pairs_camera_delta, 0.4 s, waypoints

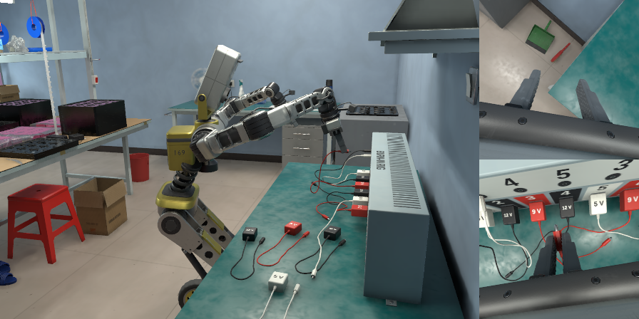R 379 -39 1512, 39 90 18, -20 27 -94, 10. L 276 -185 2118, 56 76 32, 19 26 -95, 54. Base. Camera 605, -3 -96 -27

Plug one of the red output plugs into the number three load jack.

R: position x=+11 y=+56 z=-73 rotation rx=+0.3 ry=+5.7 rz=+1.5 grip=-10 | L: position x=+0 y=+0 z=+0 | base forward=+0 left=+0 turn_left=+0.0
